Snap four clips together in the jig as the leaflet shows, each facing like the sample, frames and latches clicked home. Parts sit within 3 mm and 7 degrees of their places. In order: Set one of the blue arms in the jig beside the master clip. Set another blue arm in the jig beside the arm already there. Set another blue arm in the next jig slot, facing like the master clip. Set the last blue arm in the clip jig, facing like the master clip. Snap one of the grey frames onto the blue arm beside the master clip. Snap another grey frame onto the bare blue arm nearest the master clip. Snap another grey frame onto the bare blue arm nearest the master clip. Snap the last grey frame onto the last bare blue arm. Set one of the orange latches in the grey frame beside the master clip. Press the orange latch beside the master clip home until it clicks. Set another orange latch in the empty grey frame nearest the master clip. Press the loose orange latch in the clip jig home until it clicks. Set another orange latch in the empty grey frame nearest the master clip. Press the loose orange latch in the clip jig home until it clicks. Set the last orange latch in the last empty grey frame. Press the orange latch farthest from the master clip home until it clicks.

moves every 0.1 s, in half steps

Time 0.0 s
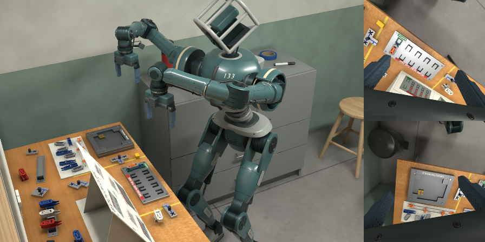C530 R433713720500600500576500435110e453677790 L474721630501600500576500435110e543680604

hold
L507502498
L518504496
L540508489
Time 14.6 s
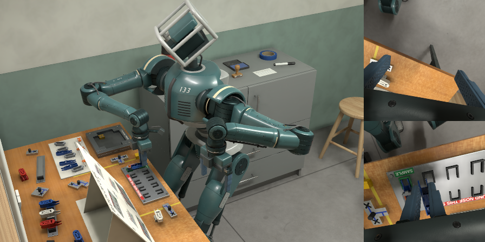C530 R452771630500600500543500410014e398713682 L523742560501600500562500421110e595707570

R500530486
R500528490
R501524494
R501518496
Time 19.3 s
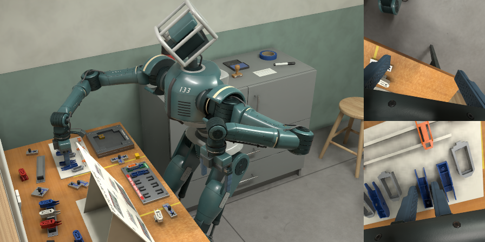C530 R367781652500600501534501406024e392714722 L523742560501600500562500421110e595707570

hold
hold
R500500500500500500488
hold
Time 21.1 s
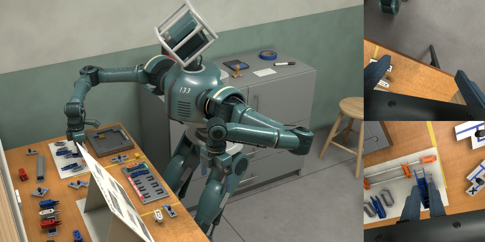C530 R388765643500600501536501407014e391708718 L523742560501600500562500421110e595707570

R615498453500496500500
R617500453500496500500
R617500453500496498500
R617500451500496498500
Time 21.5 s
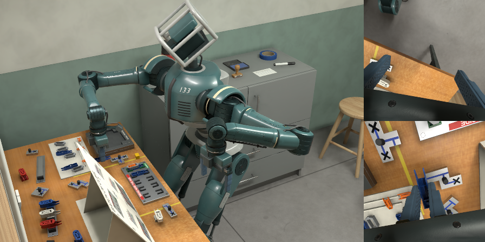C530 R412765632499600501539501408014e391709704 L523742560501600500562500421110e595707570

R617500451500496498500e520500410
R617502453498496498500e526496409
R612506455498496498500e532504412
R608512456500496500500
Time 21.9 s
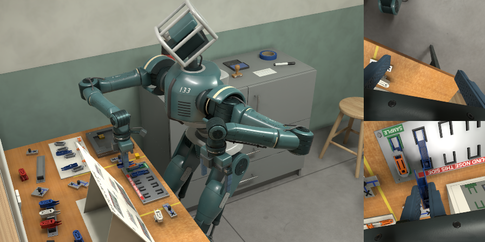C530 R437766622500600501542501409014e397709684 L523742561501600500562500421110e595707570

R589518463500496500500
R569526472
R537526484
R515522492
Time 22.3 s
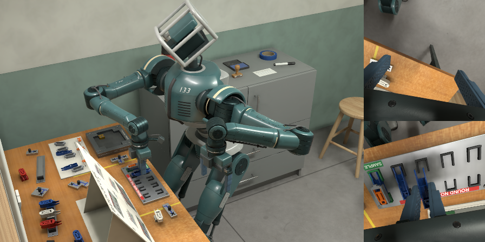C530 R452771615499600501543501410014e404712671 L523742560501600500562500421110e595707570

R504514499
hold
hold
hold
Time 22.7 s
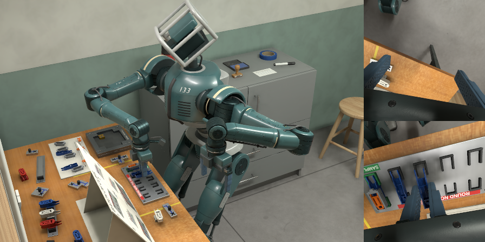C530 R453773615499600501543501410014e404714671 L523742560501600500562500421110e595707570

R498504500
R500510500
R500518500
R500524500
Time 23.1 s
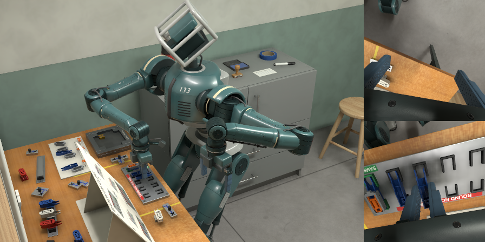C530 R453775615499600501543501410014e404715671 L523742560501600500562500421110e595707570

R500522500
R500518500
R500512500
R500510500
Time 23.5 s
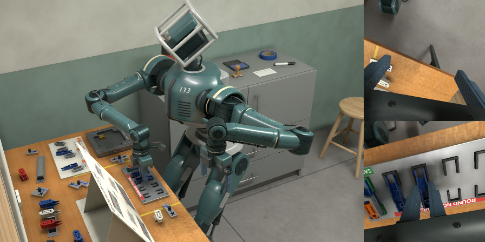C530 R453779615499600501543501410014e405717671 L523742560501600500562500421110e595707570

hold
R500502500500500500510
hold
hold
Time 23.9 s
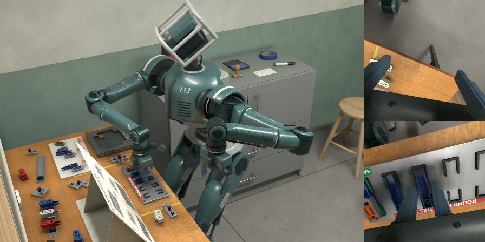C530 R453779615499600501543501410024e405717671 L523742560501600500562500421110e595707570

hold
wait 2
R500488500
R498472502
R487458504
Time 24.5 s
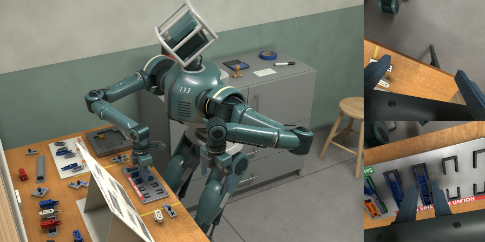C530 R453778615499600501543501410024e404716671 L523742560501600500562500421110e595707570

R476454508500500500496
R457458514
R440466519
R421476526
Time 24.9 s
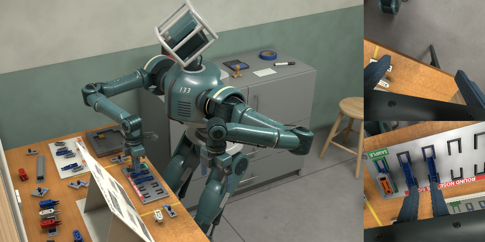C530 R444768618500600501543501410020e400711678 L523742560501600500562500421110e595707570

R404484532
R391490536500498500500
R380496540
R374500541
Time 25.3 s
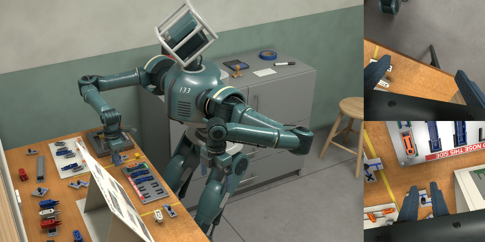C530 R421765626500600500544500410020e393709695 L523742560501600500562500421110e595707570

R374502541
R372502541
R376502541502498502500
R378506540
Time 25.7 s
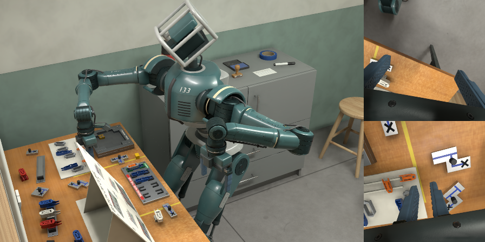C530 R394765636500600501544501410020e391708710 L523742560501600500562500421110e595707570

R389512537
R406522532
R428528523
R457530514
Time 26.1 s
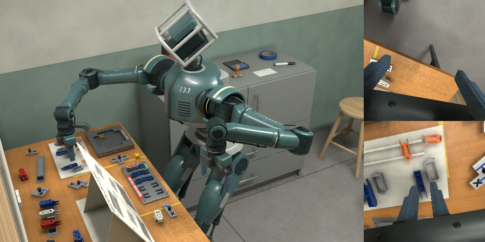C530 R374770643501600501545501411020e391710715 L523742561501600500562500421110e595707570

R481526505
R496516501
R500508500
hold
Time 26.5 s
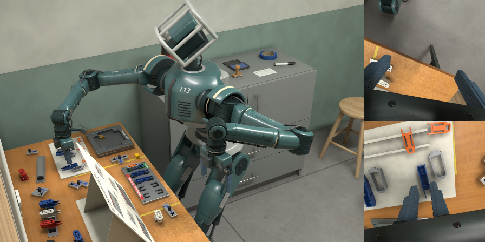C530 R371773644500600501545501411020e391712715 L523742560501600500562500421110e595707570

hold
hold
R500508500
R500516500
R500526500
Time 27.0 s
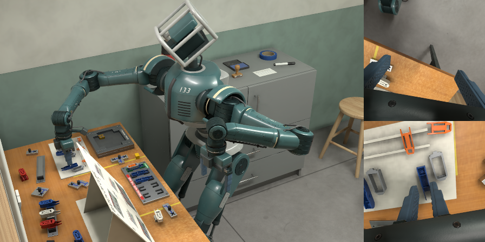C530 R371775644500600501545501411020e391712715 L523742560501600500562500421110e595707570

R500530500
R500524498
R500516498498500500500
hold
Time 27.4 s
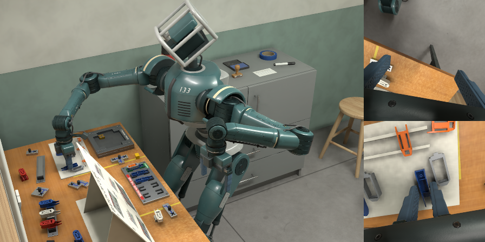C530 R371780644500600501545501411020e391715715 L523742560501600500562500421110e595707570

R500504502
R500500500
R500500500500500500492
hold
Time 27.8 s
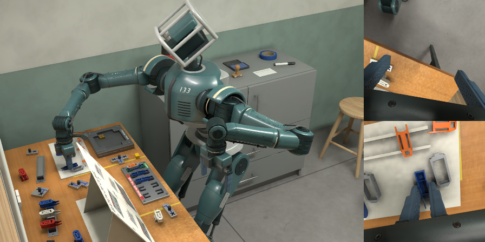C530 R371781644500600501545501411015e391715715 L523742560501600500562500421110e595707570

hold
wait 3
R500488500
R500472500
R504446501500506500500
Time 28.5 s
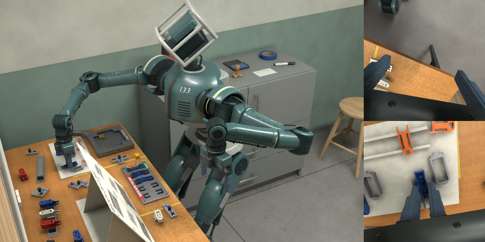C530 R371778644500600500545500411014e391714715 L523742560501600500562500421110e595707570

R510432500500514500500e497464506
R523440495500526500500
R540460492500540500500
R558480489502558498500
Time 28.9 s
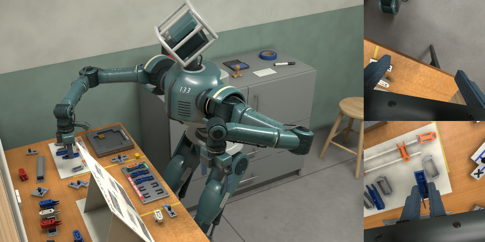C530 R376766643500600500527500404014e391708716 L523742560501600500562500421110e595707570

R573494483500574498500
R583500476500582500500
R585500473500588500500
R583500472500588498500
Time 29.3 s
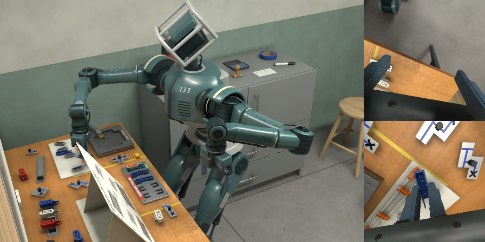C530 R393765638499600501469501405014e391708713 L523742560501600500562500421110e595707570

R583502472500588498500
R584500471500590500500
R582500468500588500500e506498450
R582500466500588498500
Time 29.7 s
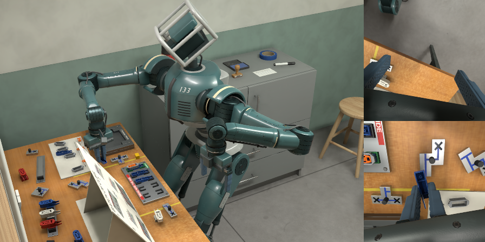C530 R411765631499600501418500443014e392709703 L523742561501600500562500421110e595707570

R582500464500590498500
R581500464500590500500
R579500462500588500500
R579500460500588500500
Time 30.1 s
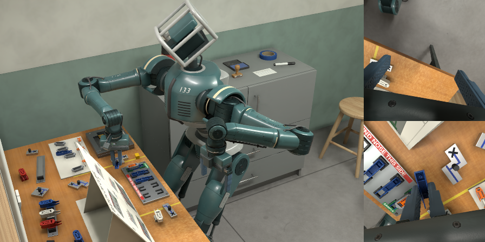C530 R428765623499600501400499505014e395710689 L523742560501600500562500421110e595707570

R577500459500588500500
R577500457500588500500
R576500457500588500500
R574500455500584500500
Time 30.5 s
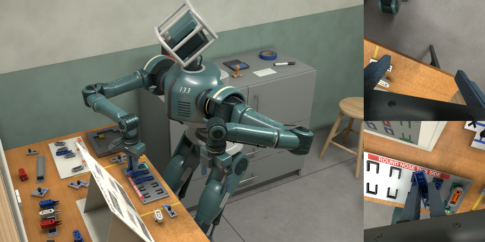C530 R445765613499600501424498565014e402712674 L523742560501600500562500421110e595707570

R570502454500574500500
R555516460500552500500
R537530471500528500500
R521532485498512498500
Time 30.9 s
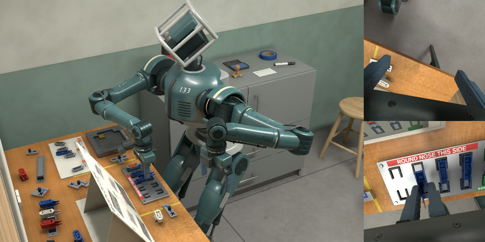C530 R457769605499600502455498589014e411714663 L523742560501600500562500421110e595707570

R507526493
R500516498500500500500
R500508500
hold
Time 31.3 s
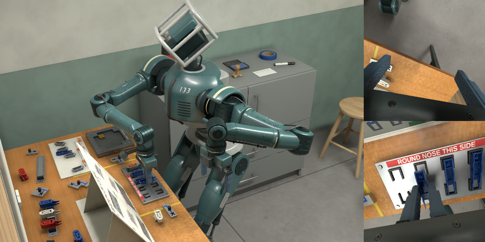C530 R458773604499600502457498590014e412716662 L523742560501600500562500421110e595707570

hold
hold
R500504500
R500510500
R498520500
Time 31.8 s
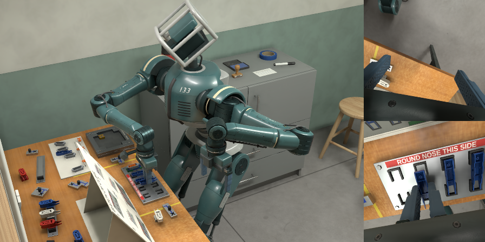C530 R458774604499600502456498590014e412717662 L523742560501600500562500421110e595707570

R498524502
R500522502498500500500
R500516500
R500512500
